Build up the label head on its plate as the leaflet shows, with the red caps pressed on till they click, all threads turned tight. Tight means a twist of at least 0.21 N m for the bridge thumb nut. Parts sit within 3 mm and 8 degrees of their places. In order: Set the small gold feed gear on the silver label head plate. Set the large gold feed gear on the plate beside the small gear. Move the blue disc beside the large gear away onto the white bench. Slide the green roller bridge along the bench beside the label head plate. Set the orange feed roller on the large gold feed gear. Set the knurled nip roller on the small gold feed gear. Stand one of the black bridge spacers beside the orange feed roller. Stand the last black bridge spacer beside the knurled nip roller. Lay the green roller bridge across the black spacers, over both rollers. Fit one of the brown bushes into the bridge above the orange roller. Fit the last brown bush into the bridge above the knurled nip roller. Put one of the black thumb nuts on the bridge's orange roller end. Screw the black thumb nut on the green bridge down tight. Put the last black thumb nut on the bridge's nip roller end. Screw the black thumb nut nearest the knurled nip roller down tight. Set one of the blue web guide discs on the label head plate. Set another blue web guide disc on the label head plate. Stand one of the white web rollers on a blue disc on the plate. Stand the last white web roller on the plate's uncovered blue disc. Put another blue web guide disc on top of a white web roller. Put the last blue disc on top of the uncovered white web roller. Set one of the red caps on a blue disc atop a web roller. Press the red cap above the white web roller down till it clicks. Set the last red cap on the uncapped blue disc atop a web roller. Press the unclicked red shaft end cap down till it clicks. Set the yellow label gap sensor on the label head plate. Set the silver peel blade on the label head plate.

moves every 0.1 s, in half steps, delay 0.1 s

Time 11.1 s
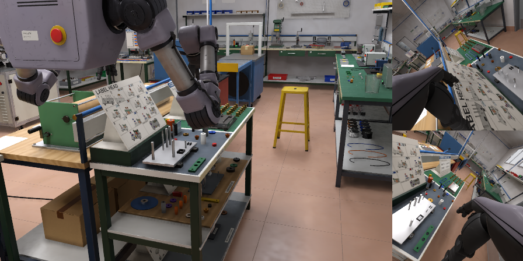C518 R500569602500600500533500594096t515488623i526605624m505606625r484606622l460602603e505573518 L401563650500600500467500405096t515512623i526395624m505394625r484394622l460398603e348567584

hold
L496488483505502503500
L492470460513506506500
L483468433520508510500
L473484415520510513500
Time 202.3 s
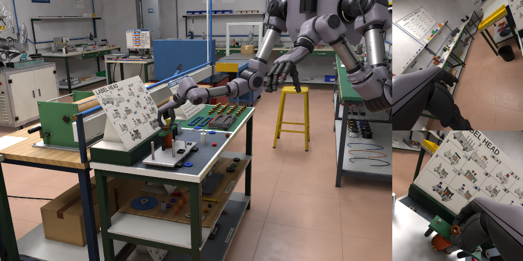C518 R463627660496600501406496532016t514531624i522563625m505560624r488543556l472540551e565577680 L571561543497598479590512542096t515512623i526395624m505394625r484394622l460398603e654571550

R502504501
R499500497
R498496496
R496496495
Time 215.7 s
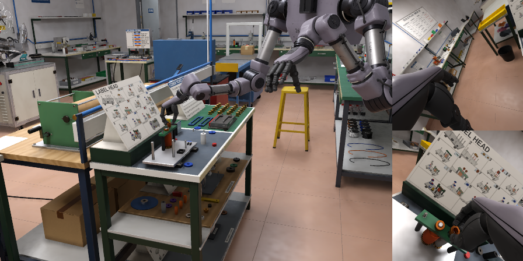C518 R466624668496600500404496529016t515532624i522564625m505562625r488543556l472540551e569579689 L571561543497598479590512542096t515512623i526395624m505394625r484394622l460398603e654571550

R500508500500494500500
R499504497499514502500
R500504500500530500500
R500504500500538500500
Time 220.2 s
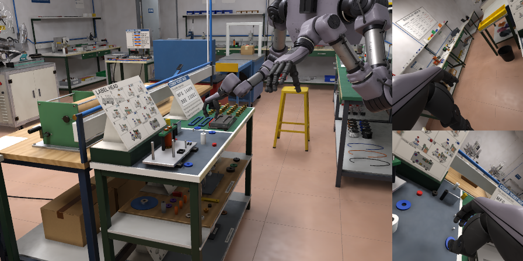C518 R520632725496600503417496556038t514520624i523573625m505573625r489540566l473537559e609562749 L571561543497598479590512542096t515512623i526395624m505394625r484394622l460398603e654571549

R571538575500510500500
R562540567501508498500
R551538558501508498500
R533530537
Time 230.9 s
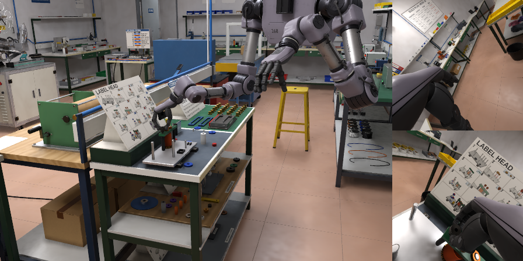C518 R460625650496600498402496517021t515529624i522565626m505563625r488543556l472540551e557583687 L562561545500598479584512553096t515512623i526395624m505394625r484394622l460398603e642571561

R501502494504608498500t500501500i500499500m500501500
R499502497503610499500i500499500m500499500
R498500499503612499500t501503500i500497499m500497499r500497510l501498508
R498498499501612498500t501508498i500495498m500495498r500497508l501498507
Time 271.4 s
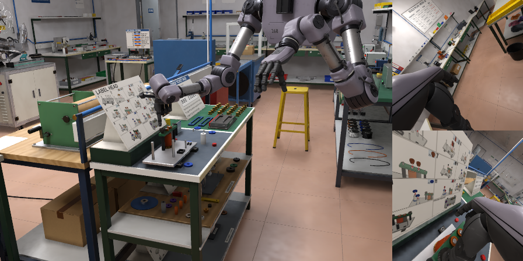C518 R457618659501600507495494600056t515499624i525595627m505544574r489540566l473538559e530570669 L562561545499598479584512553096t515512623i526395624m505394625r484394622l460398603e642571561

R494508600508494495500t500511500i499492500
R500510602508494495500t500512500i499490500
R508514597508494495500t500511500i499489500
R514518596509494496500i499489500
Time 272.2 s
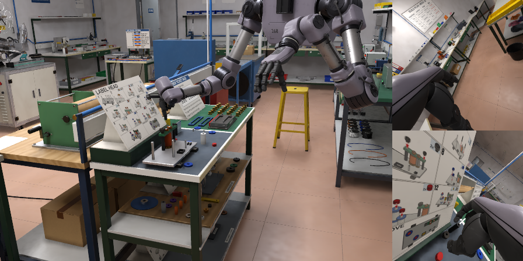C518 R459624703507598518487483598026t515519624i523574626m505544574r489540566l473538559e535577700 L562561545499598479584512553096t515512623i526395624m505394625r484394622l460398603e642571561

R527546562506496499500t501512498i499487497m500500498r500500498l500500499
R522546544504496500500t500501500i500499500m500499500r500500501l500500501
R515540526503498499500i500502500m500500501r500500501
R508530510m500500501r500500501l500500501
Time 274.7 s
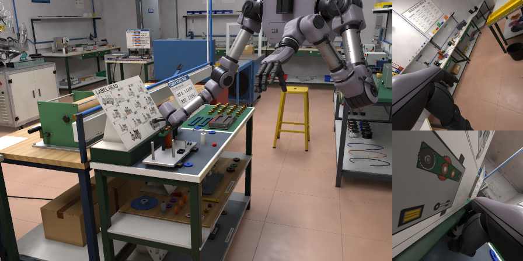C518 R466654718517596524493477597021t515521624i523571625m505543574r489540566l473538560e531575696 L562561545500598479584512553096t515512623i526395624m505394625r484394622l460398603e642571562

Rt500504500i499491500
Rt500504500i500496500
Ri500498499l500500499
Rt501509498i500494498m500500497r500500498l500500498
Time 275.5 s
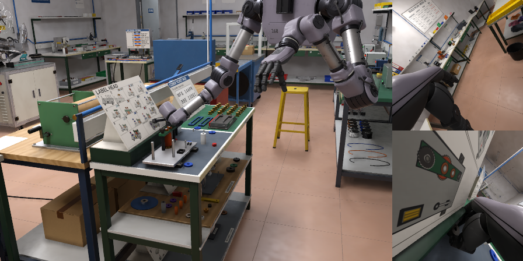C518 R467654718517596524493477597011t515529624i522566625m505544571r489540563l473538557e531575696 L562561545500598479584512553096t515512623i526395624m505394625r484394622l460398603e642571561

Rm500500497r500500497l500500498
Rm500500497r500500497l500500498
R500496500
R500484500m500500497r500501497l500501498
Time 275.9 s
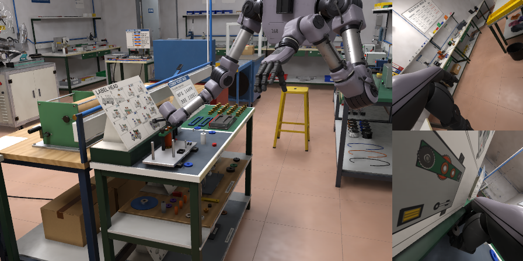C518 R467654718517596524493477597011t514529624i522566625m505544567r489540559l473538555e531575696 L562561545500598479584512553096t515512623i526395624m505394625r484394622l460398603e642571561

R500466500
R503438492500498500500m500500497l500501498
R504416482500494500500m500501498r500501499l500501498
R506406464500486500500
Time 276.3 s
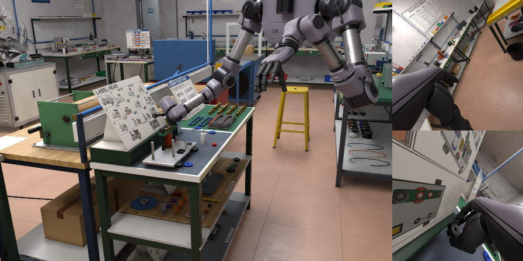C518 R467645717516596524492478597011t514529624i522566625m505544564r488541557l473539552e535577700 L562561545499598479584512553096t515512623i526395624m505394625r484394622l460398603e642571561

R509408447501480498500
R516418430501474498500m500501499r500501499l500501499
R519430420500470500500
R521440409500466500500
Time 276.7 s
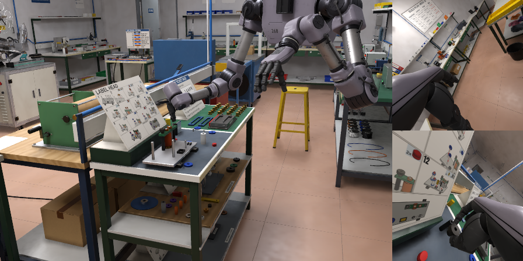C518 R469628708513596526480477595012t514529624i522566625m505545563r488542556l472540551e542579703 L562561545500598479584512553096t515512623i526395624m505394625r484394622l460398603e642571561

R519452408501466498500
R518464415500468500500
R516478430500474500500
R512492451500482500500
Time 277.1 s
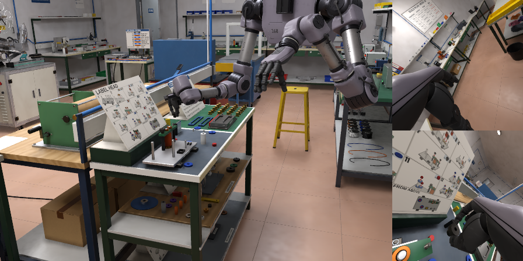C518 R473617688506596528456477587012t514529624i522566625m505545562r488543556l472540551e551582693 L562561545500598479584512553096t515512623i526395624m505394625r484394622l460398603e642571562

R507500466500488500500
R502502485
R501500494500498500500
hold
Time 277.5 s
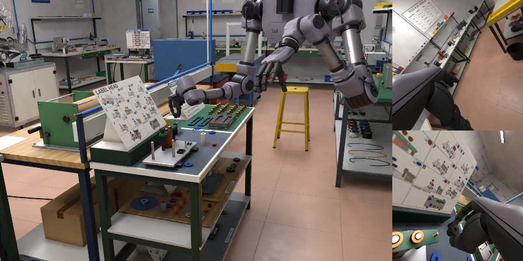C518 R474617682504596529449477583012t514529624i522566625m505545562r488543556l472540551e555583687 L562561545500598479584512553096t515512623i526395624m505394625r484394622l460398603e642571562

Rt504513497i499486496
hold
hold
hold
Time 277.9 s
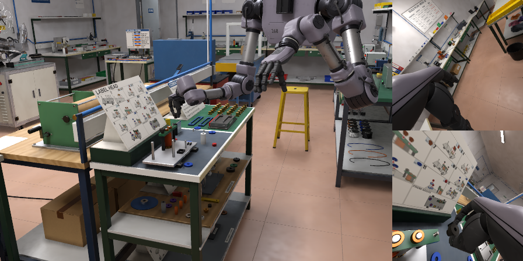C518 R474617681504596529449477583013t515528624i522565625m505545562r488543556l472540551e555583687 L562561545500598479584512553096t515512623i526395624m505394625r484394622l460398603e642571561

R492510495497500501500
R484518488496500500500
R482518487496498500500
R486514489
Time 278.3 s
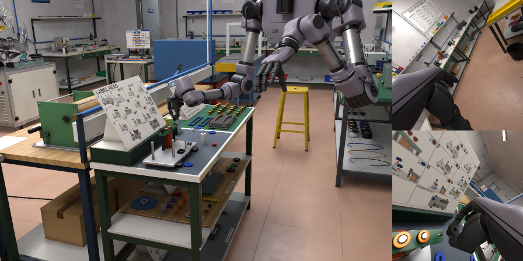C518 R472619680504596527449479583013t515528624i522565625m505545562r488543556l472540551e554582686 L562561545500598479584512553096t515512623i526395624m505394625r484394622l460398603e642571561

R492514495497500501500
R497512498
R500510500
R500508500
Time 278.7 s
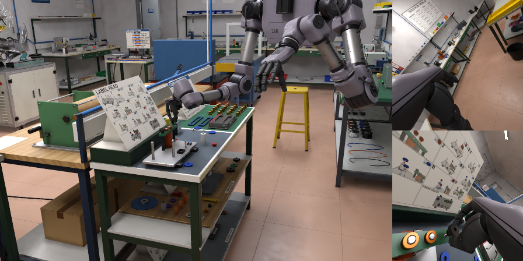C518 R470622679504597525449480584013t515528624i522565625m505545562r488543556l472540551e552582685 L562561545499598479584512553096t515512623i526395624m505394625r484394622l460398603e642571561

R500508500
R500506500
R502506501
hold
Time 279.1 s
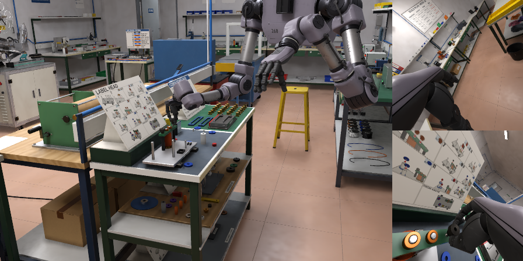C518 R470623679504597525449480584013t515528624i522565625m505545562r488543556l472540551e553582685 L561561545499598479584512553096t515512623i526395624m505394625r484394622l460398603e642571562

Rt502515496
hold
hold
R502496501
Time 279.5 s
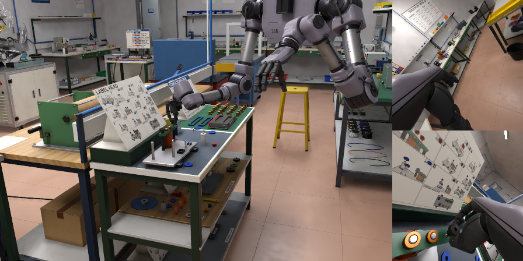C518 R470623679504597525449480584012t514528624i522565625m505545562r488543556l472540551e553582685 L561561545499598479584512553096t515512623i526395624m505394625r484394622l460398603e642571562

R502488501
R502486501
hold
R500496500
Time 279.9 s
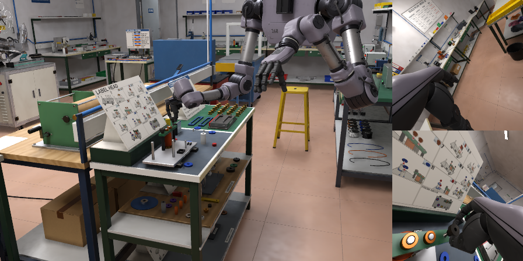C518 R470621679504597525449480584012t514528624i522565625m505545562r488543556l472540551e553582685 L562561545499598479584512553096t515512623i526395624m505394625r484394622l460398603e642571562

hold
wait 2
R498500503498500499500
R499502506496500500500
R499504506496500500500
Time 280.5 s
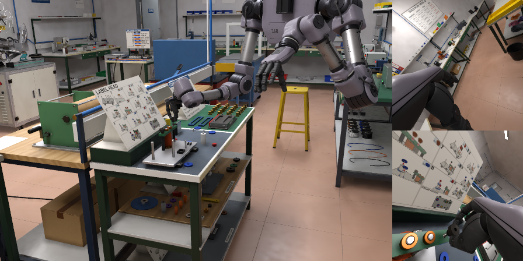C518 R470621679504597525449481584012t514528624i522565625m505545562r488543556l472540551e552582686 L562561545500598479584512553096t515512623i526395624m505394625r484394622l460398603e642571561

R501508503
R500508500
R500508500
R500508500
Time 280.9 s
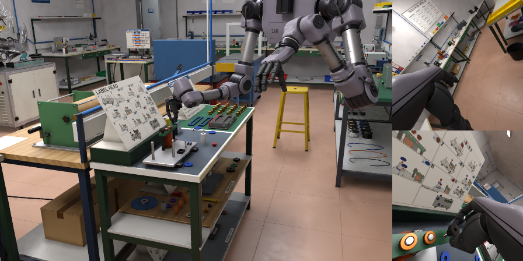C518 R470622679504597523449482584012t514528624i522565625m505545562r488543556l472540551e552582687 L562561545500598479584512553096t515512623i526395624m505394625r484394622l460398603e642571561

R500506500
hold
hold
R500506500
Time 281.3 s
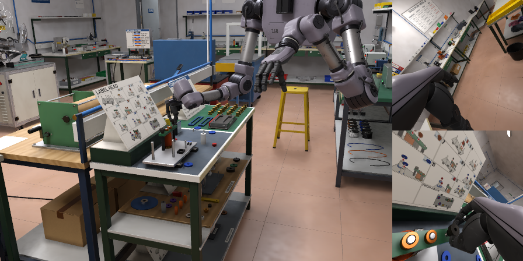C518 R470623679504597523449482584012t514528624i522565625m505545562r488543556l472540551e553582687 L562561545500598479584512553096t515512623i526395624m505394625r484394622l460398603e642571561

R500512500
hold
hold
R502502501
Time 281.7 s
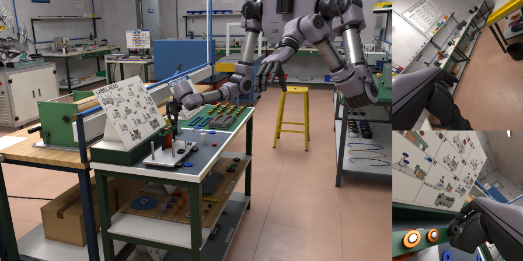C518 R470625679504597523449482584012t514528624i522565625m505545562r488543556l472540551e553582687 L562561545499598479584512553096t515512623i526395624m505394625r484394622l460398603e642571561

hold
Rt503511497i499490497
R500502500t501504499i500497499
Rt500499500i500501500
hold
Rt500499500
Rt500499500i500501500
Rt500497500i500503500
Rt501493500i501507500m500499503r500499503l500499502
Rt501494500i501505500m500498507r500498506l500499504
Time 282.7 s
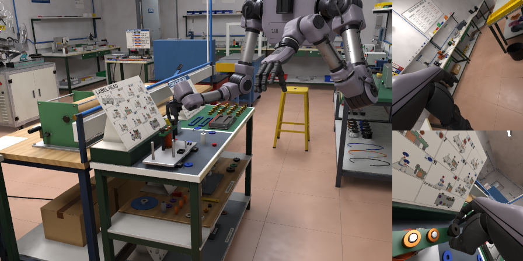C518 R470625679504597523449482584018t514525624i522569626m505545562r488543556l472540551e553582687 L562561545500598479584512553096t515512623i526395624m505394625r484394622l460398603e642571562

Rm500498507r500497507l500499505
Rt500499500m500499507r500499506l500499505
Rm500500505r500500504l500499504
Rr500500503l500499504
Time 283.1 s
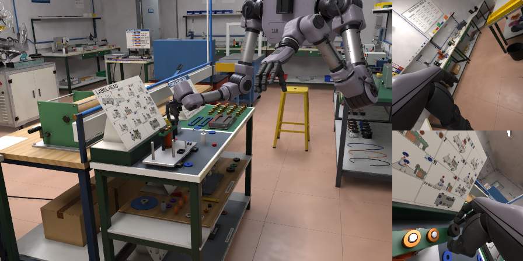C518 R470625679504597523449482584024t515520624i523573626m505543571r489540563l473539556e553582687 L562561545500598479584512553096t515512623i526395624m505394625r484394622l460398603e642571562

Rt500501500m500500502
Rm500500501
R500498500
R500488500
R500478500
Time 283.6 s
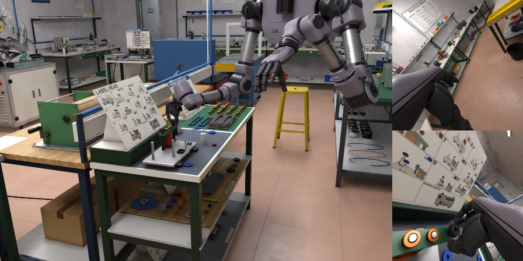C518 R470625679504597523449482584023t515520624i523573626m505543574r489540566l473538560e553582687 L562561545500598479584512553096t515512623i526395624m505394625r484394622l460398603e642571561

R500472500
R500472500
R500482500
R500492500
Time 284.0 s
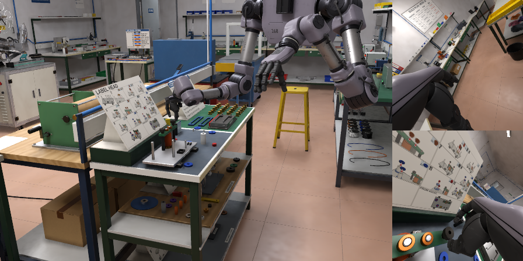C518 R470619679504597523449482584023t515520624i523573626m505543574r489540566l473538560e553582687 L562561545499598479584512553096t515512623i526395624m505394625r484394622l460398603e642571561

hold
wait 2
Rt500496501i500505502m500500505
Rt500487502i501515502m500502521
Rt500476501i502522501m500523542
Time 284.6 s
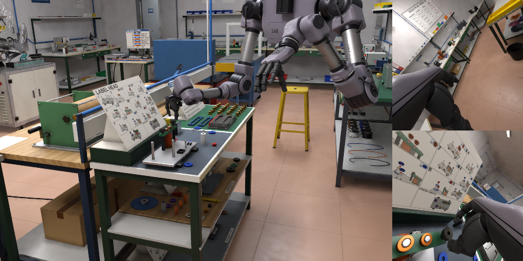C518 R470619679504597523449482584024t515520625i523574626m505543575r489540566l473538560e552582687 L562561545500598479584512553096t515512623i526395624m505394625r484394622l460398603e642571561

Rt500473498i503526497m500555544
Rt500480497m500554529
Ri501510497m500538510
Rm500518500
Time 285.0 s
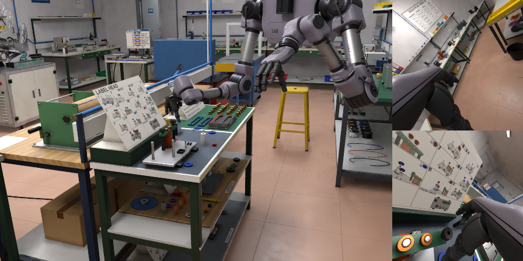C518 R470619679504597523449482584088t515492624i526602625m505588625r489540566l473538560e552582687 L562561545500598479584512553096t515512623i526395624m505394625r484394622l460398603e642571561

hold
hold
hold
R499496502492500502500t500505501i500497501m500499500
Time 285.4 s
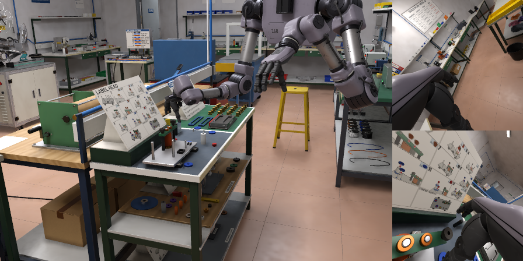C518 R470619679504597523449482584096t515488623i526605624m505605625r489540566l473538560e552582687 L562561545500598479584512553096t515512623i526395624m505394625r484394622l460398603e642571561

R499490502485500505500t500509501i499491501m500495500
R499486502479498508500t500512501i499488501m500492500
R498486499477498507500t500512500i499488500m500490500
R498488499481498504500t500511500i499490500m500489500
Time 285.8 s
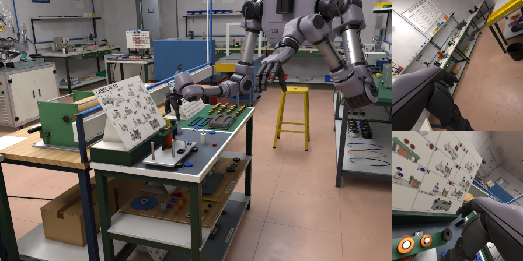C518 R470617679501599514449489585088t515497624i525597625m505601625r489540566l473538560e554583690 L562561545499598479584512553096t515512623i526395624m505394625r484394622l460398603e642571561

R498492499488500504500t500511500i499490500m500489500
R500496500493500503500t500511500i499489500m500489500
Rt500507500i499489500m500489500
Rt500505500i500495500m500489500
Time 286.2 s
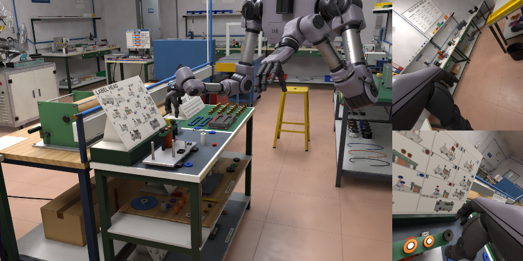C518 R470615679498600504449496586061t515510624i524583625m505588625r489540566l473538560e555583694 L562561545500598479584512553096t515512623i526395624m505394625r484394622l460398603e642571561

Rt500503500i500495500m500495500
Rt500503500m500495500
Rt500504500i500498500
Rt500503500i500499500
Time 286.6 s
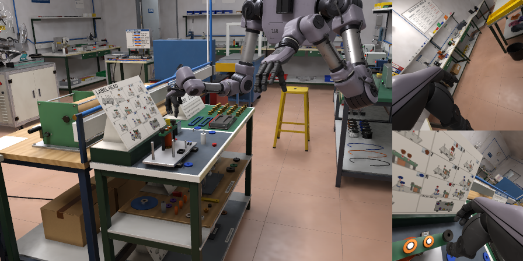C518 R470615679498600504449496586046t515516624i523576625m505577625r489540566l473538560e555583694 L562561545500598479584512553096t515512623i526395624m505394625r484394622l460398603e642571561

Rt500500501
R500504500t500501500i500499500
R500524500498500499500i500500501
R500544500i500501500
R500546500
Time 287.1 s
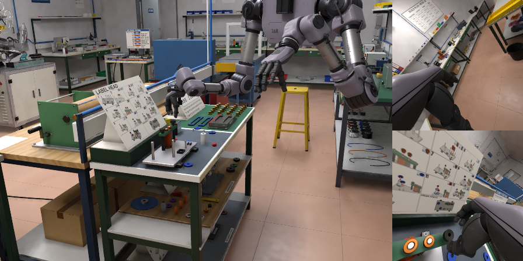C518 R470617679498600503449496586043t515518624i523575625m505576625r489540566l473538560e555583695 L562561545499598479584512553096t515512623i526395624m505394625r484394622l460398603e642571561

R501534498
R501518498
R500508500
Ri500499500
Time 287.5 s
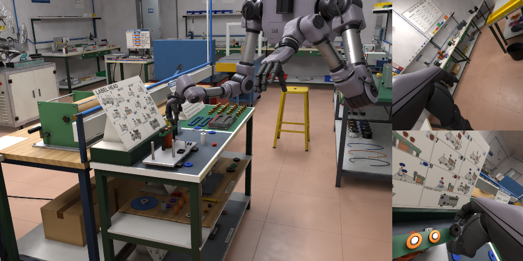C518 R470624679498600503449497586043t515519624i523576625m505576625r489540566l473538560e556583694 L562561545500598479584512553096t515512623i526395624m505394625r484394622l460398603e642571562

Rt500501500m500499500
Rt500505500i500495500m500495500
Rt500508500i499492500m500492500
Rt500511500i499490500m500490500
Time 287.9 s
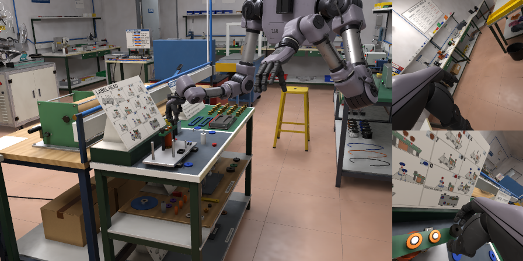C518 R470625679498600503449497586040t515520624i523574625m505574625r489540566l473538560e556583695 L562561545499598479584512553096t515512623i526395624m505394625r484394622l460398603e642571562

Rt500501500i500498500m500498500
Rt501508498i500496499m500496499r500500499l500500499
Rt502518494i499491497m500492497r500500497l500500497
Rt502527491i499486496m500487495
Rt502521493i499488497m500490496r500500497
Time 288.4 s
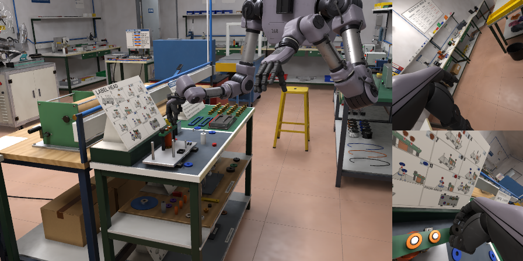C518 R470625679498600503449497586022t516529623i522567625m505566625r489540565l473538558e556583695 L562561545500598479584512553096t515512623i526395624m505394625r484394622l460398603e642571561

Rt502522493i499487497m500490496r500500497l500500498
Rt502522492i499487496m500489496l500500498
Rt502523492r500500497l500500498
Rt503523491i499487496r500501497l500500498
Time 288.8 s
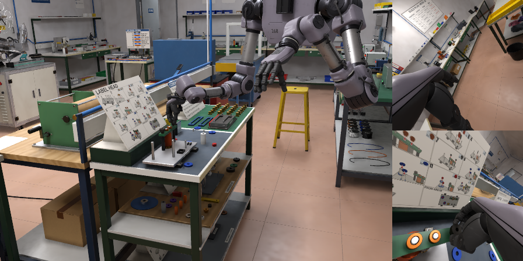C518 R470625679498600503449497586020t515530624i522566625m505565624r489540561l473538555e556583694 L562561545499598479584512553096t515512623i526395624m505394625r484394622l460398603e642571561

hold
Rt503524491r500501498l500501498
R500500500502506501500t502522492i499488496m500490496r500501498l500501498
R499498502502530501500t502518494i499490497m500492497
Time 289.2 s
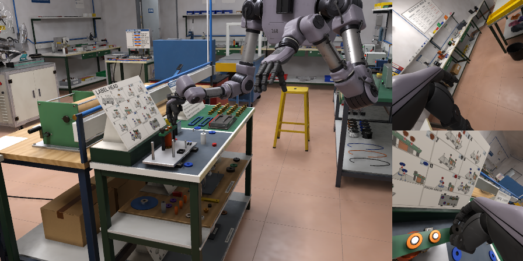C518 R470625679498600503449497586020t515530623i522566625m505565625r488541557l473538553e556583695 L562561545500598479584512553096t515512623i526395624m505394625r484394622l460398603e642571561

R499498502500556500500t501512496i499493498m500495498
R499498502500568500500t501504499i500497499m500498499r500500501
R499498502501566498500t501500500i500501500m500501500l500500501
R499498502501542498500t501500500
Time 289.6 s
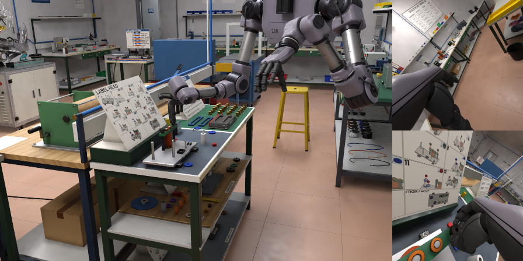C518 R470625679499600504485496599022t515529624i522566625m505565625r488542557l473539552e548581689 L561561545499598479584512553096t515512623i526395624m505394625r484394622l460398603e642571562

Rt501500500i500501500m500501500
Ri500501500m500501500
R500500500500500500500t500498500i500503500m500503500
Rt500497499i500504500m500504500
